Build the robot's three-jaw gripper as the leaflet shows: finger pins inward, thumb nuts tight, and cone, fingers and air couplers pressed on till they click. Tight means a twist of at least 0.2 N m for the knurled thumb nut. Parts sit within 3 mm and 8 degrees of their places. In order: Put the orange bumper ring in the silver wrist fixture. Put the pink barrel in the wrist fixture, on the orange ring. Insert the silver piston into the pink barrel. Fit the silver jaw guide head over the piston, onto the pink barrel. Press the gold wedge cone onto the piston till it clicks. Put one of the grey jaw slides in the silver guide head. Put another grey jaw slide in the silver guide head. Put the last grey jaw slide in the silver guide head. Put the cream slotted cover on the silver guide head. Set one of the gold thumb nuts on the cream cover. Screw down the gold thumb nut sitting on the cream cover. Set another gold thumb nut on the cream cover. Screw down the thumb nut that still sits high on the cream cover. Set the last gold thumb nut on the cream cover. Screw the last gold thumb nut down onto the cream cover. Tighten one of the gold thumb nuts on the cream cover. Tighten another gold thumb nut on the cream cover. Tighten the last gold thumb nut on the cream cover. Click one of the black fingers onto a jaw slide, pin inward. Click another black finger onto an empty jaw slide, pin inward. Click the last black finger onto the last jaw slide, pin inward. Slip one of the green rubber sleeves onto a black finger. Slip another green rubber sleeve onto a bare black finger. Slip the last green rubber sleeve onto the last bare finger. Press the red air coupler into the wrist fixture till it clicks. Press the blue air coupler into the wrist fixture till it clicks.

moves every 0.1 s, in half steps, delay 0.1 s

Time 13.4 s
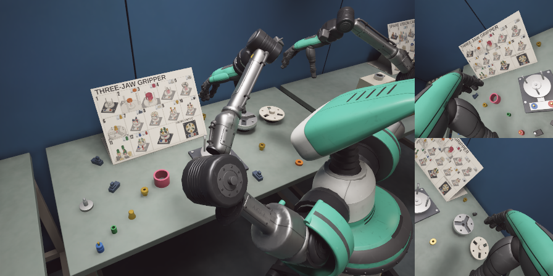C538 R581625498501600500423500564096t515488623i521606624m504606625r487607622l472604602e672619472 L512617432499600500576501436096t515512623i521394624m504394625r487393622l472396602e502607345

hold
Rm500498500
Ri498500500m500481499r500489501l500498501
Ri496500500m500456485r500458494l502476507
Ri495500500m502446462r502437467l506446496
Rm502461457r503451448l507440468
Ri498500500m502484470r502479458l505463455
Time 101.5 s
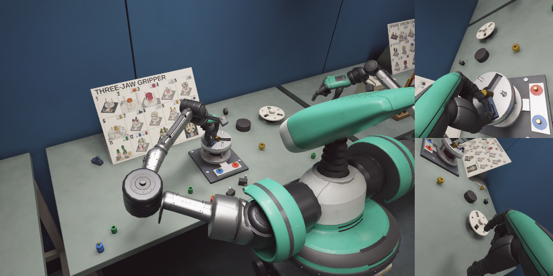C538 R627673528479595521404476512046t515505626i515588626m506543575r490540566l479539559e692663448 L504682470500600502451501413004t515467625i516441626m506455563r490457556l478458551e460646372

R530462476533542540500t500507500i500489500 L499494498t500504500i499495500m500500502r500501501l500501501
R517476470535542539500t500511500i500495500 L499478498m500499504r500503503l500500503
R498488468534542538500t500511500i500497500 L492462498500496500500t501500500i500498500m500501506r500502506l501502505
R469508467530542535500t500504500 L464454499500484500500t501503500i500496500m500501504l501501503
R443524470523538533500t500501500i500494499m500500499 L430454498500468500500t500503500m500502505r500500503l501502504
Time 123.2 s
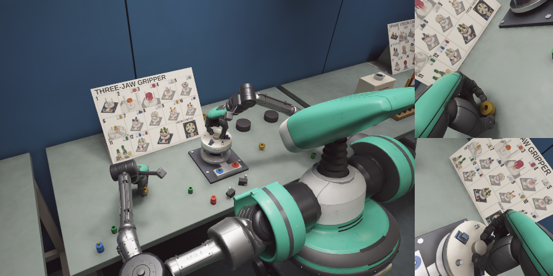C538 R509680476502600505413499549018t516524625i516570626m506544564r490542557l478542551e605667479 L445706429499600500495500400014t515473625i515431625m506457574r490460566l478461559e467663325

R547420522m500500506l500499503 Lt500495500i500505500
R567416530497500499500m500501504l500500503 L503498501t500498499i500502499
R577422534m500500502r500500502l500500502 Lt500492498i501508498m500500499r500500499l501500499
R582426538498500501500m500501502r500500502 Lt501486495i502513496m500500497r500500497l501500497
R584428539498500501500r500500502 Lt501484495i502515496
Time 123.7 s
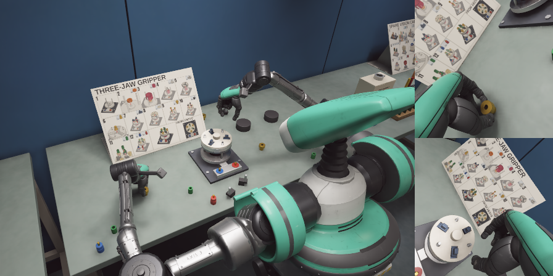C538 R522661482502600504413500549021t516522625i515571626m506543573r490540563l478540557e612660482 L445706429499600500496500400010t515470625i515434625m506457574r490460566l478461559e467663325

R587430539r500500502l501500501e556470509 Li502515495m500500497r500500497l501500497
R587434539497500499500e568456506 Lm500500497r500500497l501499497
R588434541e570460502 Lm500500497
R588436541497500502500l500499501e567460497 Li502515496m500500497r500500497l500500498
R587440539e565464494 Lm500500497l500500498
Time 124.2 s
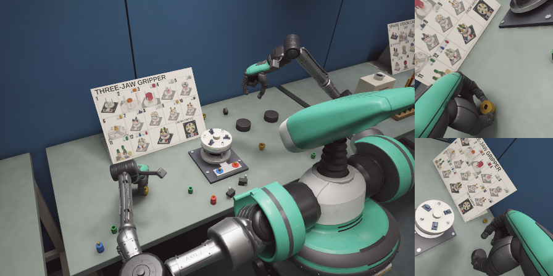C538 R544643492501600503413500549021t516522625i515571626m506544574r490540566l479540559e628651484 L445706429499600500496500400009t515469624i515434625m506457569r490460561l479460555e467663325

R583442537e554466491 Lm500500497r500499497l500500498
R566456529497500499500e540472491
R545468521e532478491 Lm500499498l500499499
R522486512e520488494
R507494503 Lm500499498r500499499l500499499
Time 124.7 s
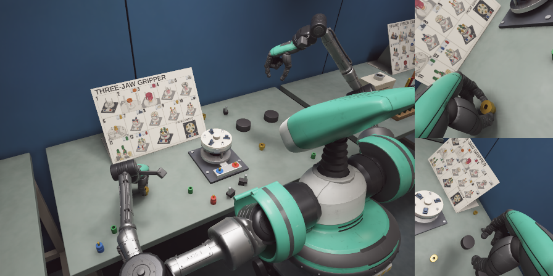C538 R563631500500600501413500549021t516522625i515571626m506544574r490540566l478539560e641644482 L445706429499600500496500400009t515469624i515434625m506456565r490459557l479460552e467663325

hold
hold
L503480501r499499499l500499500
L510460505
L532440517
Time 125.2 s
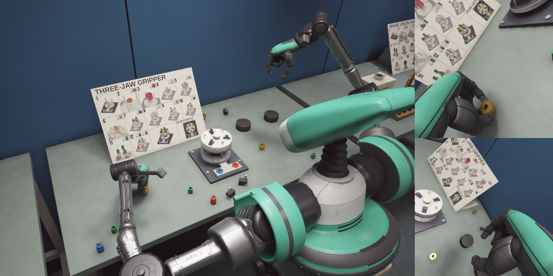C538 R564630501501600501413500549021t516522625i515571626m506544574r490540566l478539560e642643481 L445705429499600500496500400009t515469624i515434625m506455563r490458556l478459551e467663325

L554430529
L574428541
L582434547
L588442548
L591446549
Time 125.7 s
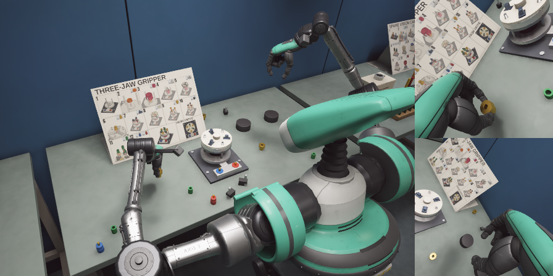C538 R564630501501600501413500549021t516522625i515571626m506544574r490540566l478539560e642643481 L460689437499600500496500400009t515469624i515434625m506455563r489458556l478458551e464657331

L593452552e489444553
L593454552e492438558
L595456551502498499500e497438562
L597462551e503436567
L597466554502500499500e509434573
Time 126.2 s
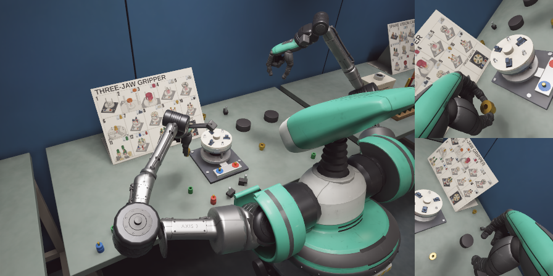C538 R564630501501600501413500549021t516522625i515571626m506544574r490540566l478539560e642643481 L484676450499600500496500400009t515469624i515434625m506455563r489458556l478458551e461642345

L597472554e515436576
L596484553e518446576
L589496550e524452575
L566512536
L539522520
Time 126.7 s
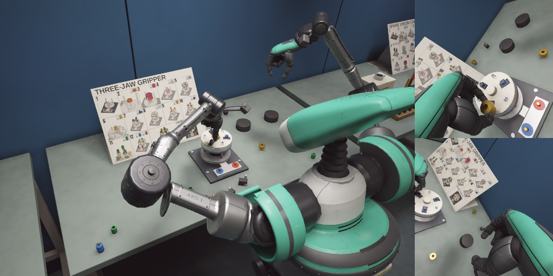C538 R564630501501600501413500549021t516522625i515571626m506544574r490540566l478539560e642643481 L509671464499600501496500400009t515469624i515434625m506455563r489458556l478458551e466627366

L516518506
L503506501
hold
hold
L500504500
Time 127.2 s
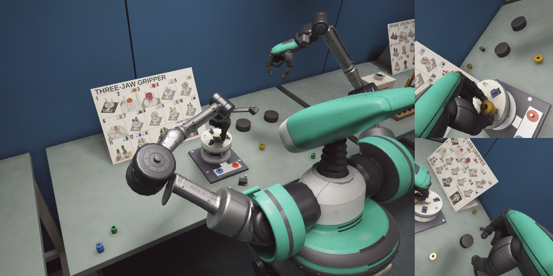C538 R564630501501600501413500549021t516522625i515571626m506544574r490540566l478539560e642643481 L514674467500600501496501400009t515469624i515434625m506455563r489458556l478458551e467625370

L500508500
L500508500
L498506501
L498504501
L500504500
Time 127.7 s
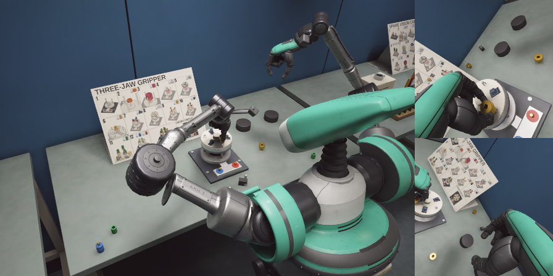C538 R564630501501600501413500549021t516522625i515571626m506544574r490540566l478539560e642643481 L514675467500600501496501400009t515469624i515434625m506455563r489458556l478458551e467626370

L499504498
L499506498
hold
L502500499
hold
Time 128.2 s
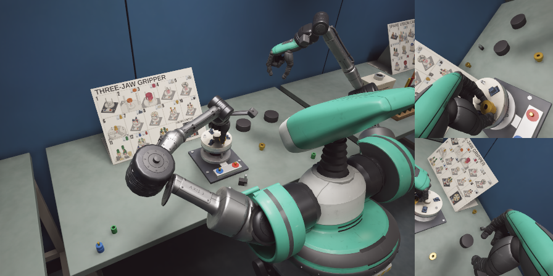C538 R564630501501600501413500549021t516522625i515571626m506544574r490540566l478539560e642643481 L514677467500600501496501400009t515469624i515434625m506455563r489458556l478458551e467626370

hold
L500502500501500502500
L500506500499500503500
L502506499499504503500
L500502500501514502500
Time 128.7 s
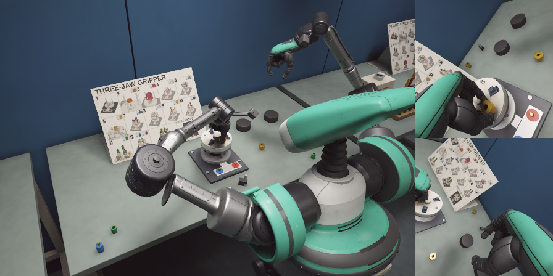C538 R564630501501600501413500549021t516522625i515571626m506544574r490540566l478539560e642643481 L514677467499600501496501400009t515469624i515434625m506455563r489458556l478458551e467626371

L500502500500534500500
L498502501499552498500e489524498
L498502501500562500500
L500502500500566500500
L501502502500568500500
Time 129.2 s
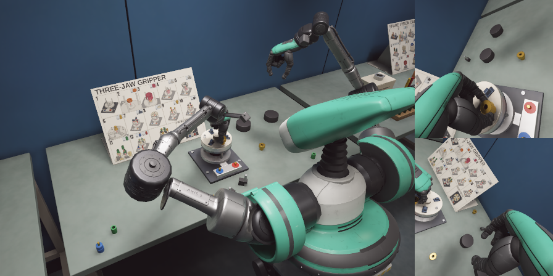C538 R564630501501600501413500549021t516522625i515571626m506544574r490540566l478539560e642643481 L514678467498600502464501407009t516469624i515434625m506455563r489458556l478458551e465631370

L499502503499568498500
L501502502499568498500e499526536
L500502500500568500500
L500502500500568500500
L501502502500568500500e513512553
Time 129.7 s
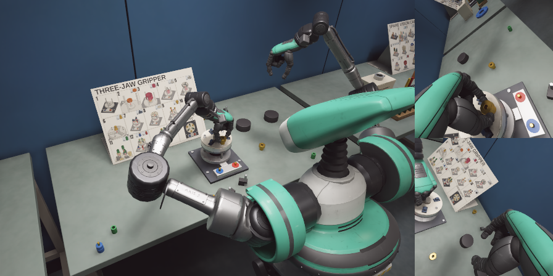C538 R564630501501600501413500549021t516522625i515571626m506544574r490540566l478539560e642643481 L514678467499600502417500444009t516469624i515435625m506455563r489458556l478458551e464638378

L501502502500568500500
L501502502498566501500
L501502502498550501500
L500502500498532501500t500489497i502511497
L500502500500516500500t500496499i501504499
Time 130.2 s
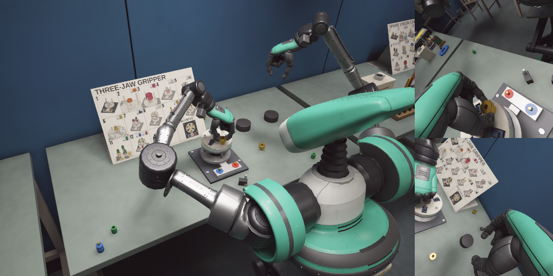C538 R564630501501600501413500549021t516522625i515571626m506544574r490540566l478539560e642643481 L514678468499600502400500494009t516469624i515435625m506455563r489458556l478458551e468641391

R500500500 Lt500501500i500499500
Lt500501500i500499500
Lt500502500i500498500
Li500498500
Lt499507500i500494500m500500502r500501501l500501501
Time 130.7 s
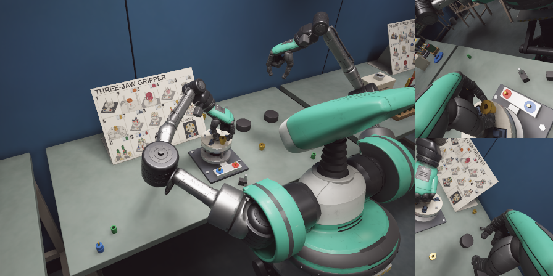C538 R564630501501600501413500549021t516522625i515571626m506544574r490540566l478539560e642643481 L514678468500600502400500504013t517472624i515432625m506455563r489458556l478458551e469642393

Li500496500m500501506r501503503l500500503
Lt499505500m500502507r500502506l500501504
Lm500501507l501503504
Lm500500505r500500503l501502504
Lm500499504r500500502l501501503
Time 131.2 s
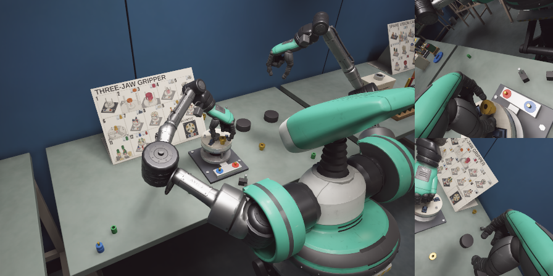C538 R564630501501600501413500549021t516522625i515571626m506544574r490540566l478539560e642643481 L514678468500600502400500504021t516478624i515428625m506457570r490460561l478460555e469642393

L500498500499500498500r500500502e501496497
L503494498498500489500r500500502l500500502e499502498
L508492497497500481500r500500502
L505494497496500483500r500500502
hold
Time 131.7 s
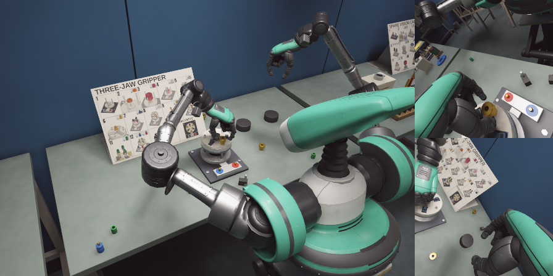C538 R564630501501600501413500549021t516522625i515571626m506544574r490540566l478539560e642643481 L515677468507600501400507504022t516479624i515428625m506456574r490460565l478461559e468643392

hold
hold
L514500510
L526500521
L532500520t499499500
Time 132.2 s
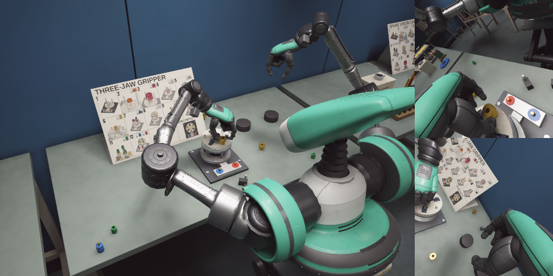C538 R564630501501600501413500549021t516522625i515571626m506544574r490540566l478539560e642643481 L516677468510600500401510503022t516479625i515428625m506456574r490460566l478461559e469643393

L534500509e508492509
L533500493t500493499
L530500481t502491499
L519500471t505491499
L504498466t506494500
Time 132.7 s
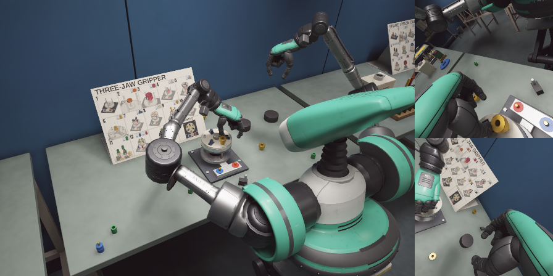C538 R564630501501600500413500549021t516522625i515571626m506544574r490540566l478539560e642643481 L523677470510600500401510504023t510480624i515428625m506456574r490460566l478461559e470642396

L489498469500500500500t509498500
L476500477t507503501
L469502492t504506501
L469502503t501507502
L475502516t498508501
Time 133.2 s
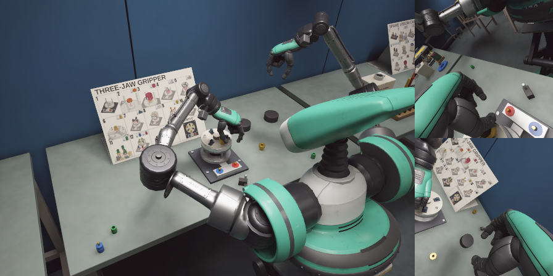C538 R564630501501600501413500549021t516522625i515571626m506544574r490540566l478539560e642643481 L522677464510600500401509504015t519472623i515428625m506456574r490460566l478461559e467643391

L484502527t495509501e509496513
L498502530t493508501
L511502531t491505501
L522500524t490499500
L531498511t492495499
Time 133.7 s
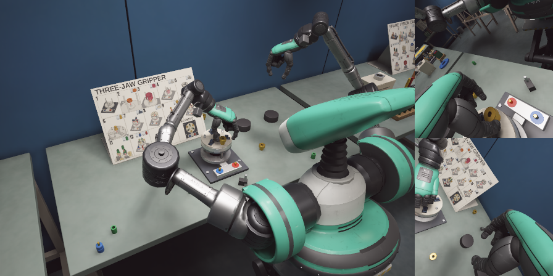C538 R563630501501600501413500549021t516522625i515571626m506544574r490540566l478539560e642643481 L518677469510600500401510504029t519486625i515428625m506456574r490460566l478461559e469643395

L532498494t495492499
L527498483t500492499
L514500474t503492499
L504500469t507492500
L489500469t510495500e485496469
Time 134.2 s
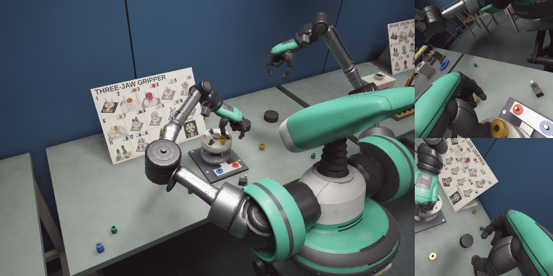C538 R564630501501600501413500549021t516522625i515571626m506544574r490540566l478539560e642643481 L524677469509600500401509504025t506482624i515428625m506456574r490460566l478461559e470643395

L478500474t511500501
L468502487t510506502
L468504502t506509502
L471504518t503511502
L482502528t498512502
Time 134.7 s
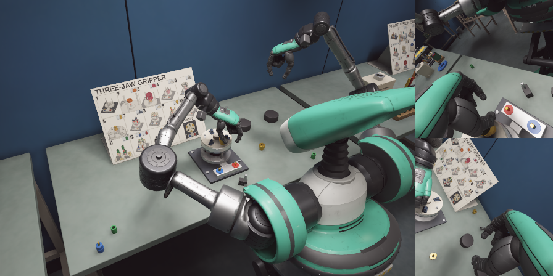C538 R564630500501600501413500549021t516522625i515571626m506544574r490540566l478539560e642643481 L520677464510600500401510504013t521470623i515428625m506456574r490460566l478461559e467643390

L496500531t495509501
L510500530t493506501
L521500522t491501500
L531500511t491496500
L531500497t492491499
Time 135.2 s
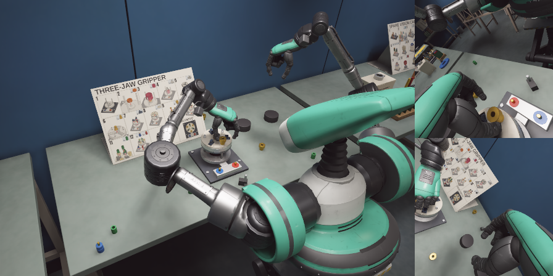C538 R563630501501600501413500549021t516522625i515571626m506544574r490540566l478539560e642643481 L519678470510600500401510504032t520489625i515428625m506456574r490460566l478461559e470643396

L530498483t496487499e496494491
L518498472t501486499e490494480
L507498467t506487499e487498475
L490500470t509493500e485502474
L478498476t512498501e486500471
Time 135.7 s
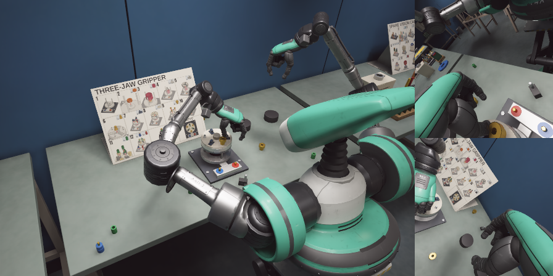C538 R564630501501600500413500549021t516522625i515571626m506544574r490540566l478539560e642643481 L524678467509600500401509505019t505476623i515428625m506456574r490460566l478461559e469643394

L469500489t509503501
L468502502t506508502
L472504516t502511502
L481504526t498513502
L494504532t494513502
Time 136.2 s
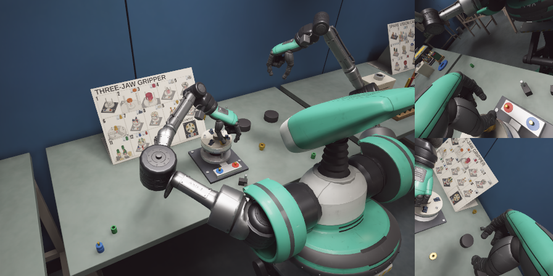C538 R564630501501600501413500549021t516522625i515571626m506544574r490540566l478539560e642643481 L519677465510600500401510504013t523470623i515428625m506456574r490460566l478461559e467643391

L508502531t492510501
L522500524t491504500
L530500514t490497500
L531500497t491492499
L528498484t495488499e496494491
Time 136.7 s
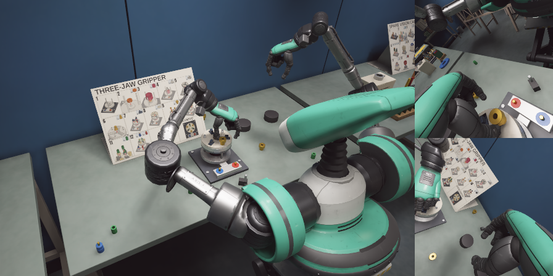C538 R563630501501600501413500549021t516522625i515571626m506544574r490540566l478539560e642643481 L520678471509600500401509504034t516491625i515428625m506456574r490460566l478461559e470643396

L519498474t500486499e491494482
L507498467t506486500e487498475
L491498468t511489500e485500474
L478500474t512496501
L469502489t511503501
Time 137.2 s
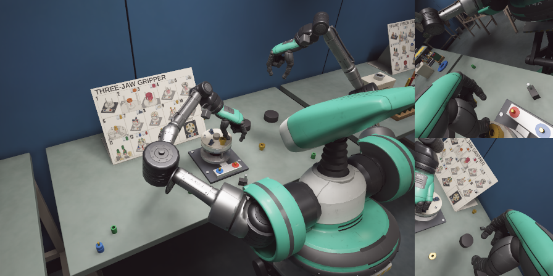C538 R564630501501600500413500549021t516522625i515571626m506544574r490540566l478539560e642643481 L524678466509600500401509505014t507471623i515428625m506456574r490460566l478461559e468643393

L468502502t508507502
L472502516t504511502
L480502527t499513503
L491504537t495513502
L498504542t493511502
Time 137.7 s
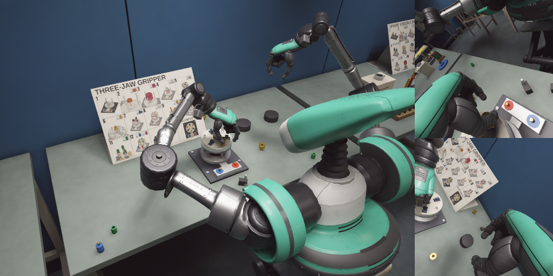C538 R564630500501600501413500549021t516522625i515571626m506544574r490540566l478539560e642643481 L518678466510600500401510504016t526473624i515428625m506456574r490460566l478461559e468644392

L503502531t492505500
Lt491500500
Lt495496499
Lt498495499
hold
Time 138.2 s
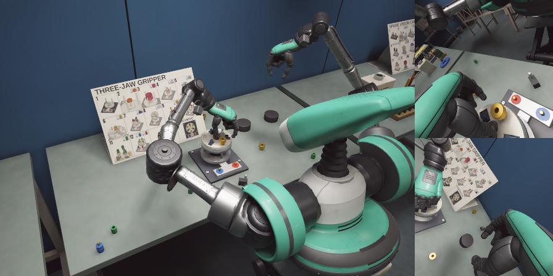C538 R564630501501600501413500549021t516522625i515571626m506544574r490540566l478539560e642643481 L518678472510600500401510504026t515483625i515428625m506456574r490460566l478461559e470644397

hold
Lt500499500
hold
L509498499
L524498496e503492501
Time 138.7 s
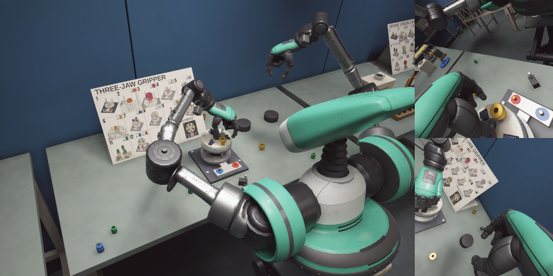C538 R564630501501600501413500549021t516522625i515571626m506544574r490540566l478539560e642643481 L518678472510600500401510504022t515479624i515428625m506456574r490460566l478461559e470644397

L535500492e502490499
L531500482t501498500
L521500474t503496500
L510500467t507495500
L497500466t510496501
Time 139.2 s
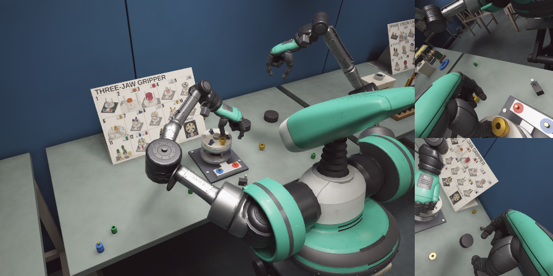C538 R564630501501600500413500549021t516522625i515571626m506544574r490540566l478539560e642643481 L524678469509600500401509504024t508481624i515428625m506456574r490460566l478461559e470643396

L482500469t511500501
L471502481t509505501
L466504496t505507501
L472502511t501507501
L481500522500500500500t498505501
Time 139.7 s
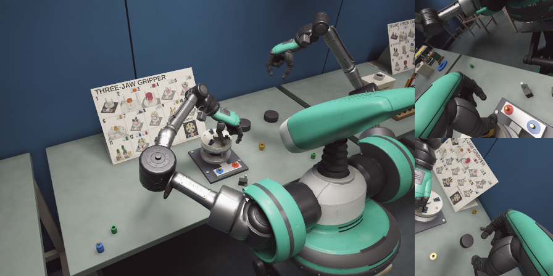C538 R564630501501600501413500549021t516522625i515571626m506544574r490540566l478539560e642643481 L520678464510600501401510504019t521476624i515428625m506456574r490460566l478461559e467644390

L491500530t496504500e513494525
L498500537t494501500e517492527
L504500533t492499500
L505500518t494496499
hold
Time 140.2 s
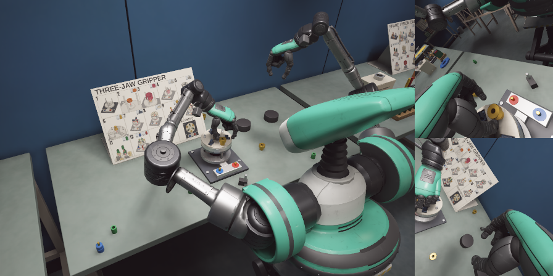C538 R564630501501600501413500549021t516522625i515571626m506544574r490540566l478539560e642643481 L517678471510600500401510504025t517482625i515428625m506456574r490460566l478461559e470643396

Lt500498500
hold
hold
hold
L500480500
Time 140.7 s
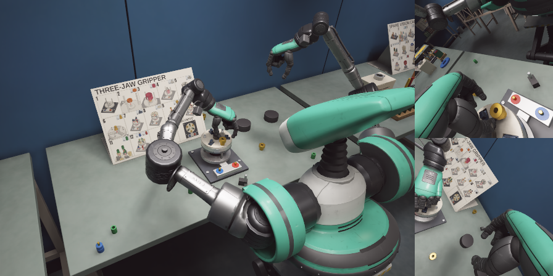C538 R564630501501600501413500549021t516522625i515571626m506544574r490540566l478539560e642643481 L518678472510600501401510504022t515479625i515428625m506456574r490460566l478461559e470643396

L503462501500498500500t500501500i499499500
L520460509500486500500
L541474519499472503500i500499500
L563500531500454504500e505476497
L579526542500442507500e509472499
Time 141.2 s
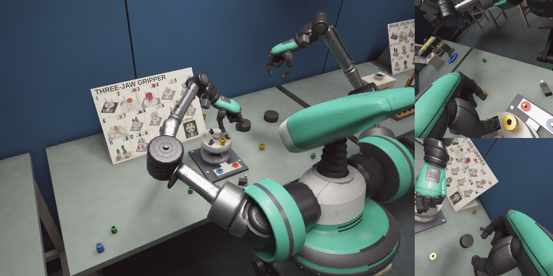C538 R564630501501600501413500549021t516522625i515571626m506544574r490540566l478539560e642643481 L523671475508600501401508490023t515480625i515427625m506456574r490460566l478461559e471640397

L589544545499436506500e518470510
L590554547499434506500
L588560548499434506500
L586564545499436506500e558448539
L580570539499442503500e575440542
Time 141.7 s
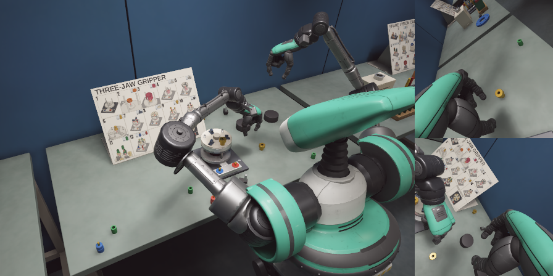C538 R564630501501600501413500549021t516522625i515571626m506544574r490540566l478539560e642643481 L545684487501600502422502438024t515480625i515427625m506456574r490460566l478461559e478632401

L568570535499450503500
L547560525499464503500e566470536
L526546514501480502500e535496525
L510528505503490501500e513504513
Le505500504
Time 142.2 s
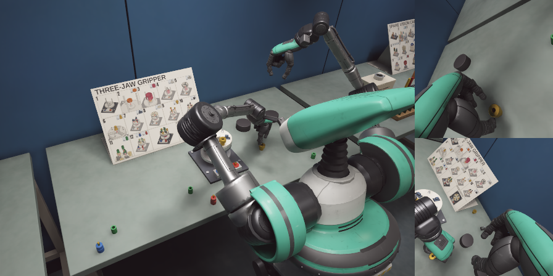C538 R564630501501600501413500549021t516522625i515571626m506544574r490540566l478539560e642643481 L558698493499600500445500416024t515480625i515427625m506456574r490460566l478461559e494623411

hold
L500498500
L500500500
L500512500e493514504
L500524500e490528511
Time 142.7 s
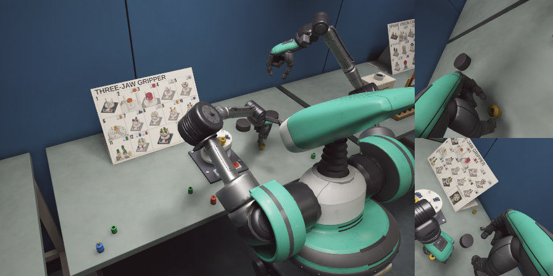C538 R564630501501600501413500549021t516522625i515571626m506544574r490540566l478539560e642643481 L558700494499600501447501415024t515480625i515427625m506456574r490460566l478461559e495623412

L500530500e486536511
L500528500e488534510
L502516499500502500500e492522505
Le499506503
L500500500
